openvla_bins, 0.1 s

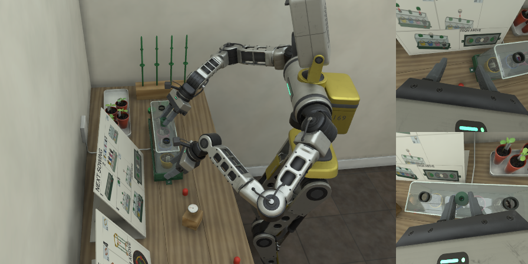R -136 -49 1659, -61 73 29, -42 -61 67, 29. L -99 132 1481, -67 46 58, 21 -63 75, 68. Base. Camera 1231, 5 -75 -65

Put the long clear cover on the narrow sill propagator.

128 128 128 128 128 128 1 128 128 128 128 128 128 158 128 128 128
